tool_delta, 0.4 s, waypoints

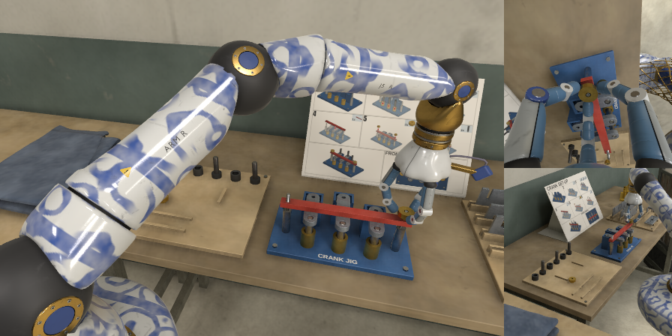R 300 431 517, -1 100 0, -85 -1 -52, 29, tips 0 -22 146, 19 12 146, -20 11 146. Base. Camera 537, 0 54 84, 100 0 0

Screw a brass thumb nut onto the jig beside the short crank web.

R500500501500500398502t500499500i501500500m499500499 B500500500
